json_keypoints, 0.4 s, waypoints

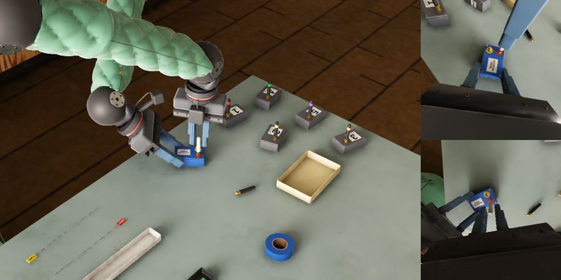R 800 -147 875, 0 0 -100, 97 -22 0, 18. L 754 -134 819, 77 -1 -64, -1 -100 0, 44. Camera 749 -1383 1879, 5 77 -63, 100 -2 5
{"right": {"points": [799.9, -147.4, 995.1, 781.8, -143.0, 875.0, 818.8, -151.5, 875.1]}, "left": {"points": [662.5, -133.5, 896.0, 754.1, -166.4, 818.9, 754.6, -102.4, 818.7]}}

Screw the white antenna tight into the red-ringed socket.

{"right": {"points": [799.6, -145.9, 994.4, 781.5, -150.8, 874.4, 818.0, -140.4, 874.5]}, "left": {"points": [662.3, -132.8, 895.4, 753.9, -160.9, 818.2, 754.4, -106.6, 818.1]}}
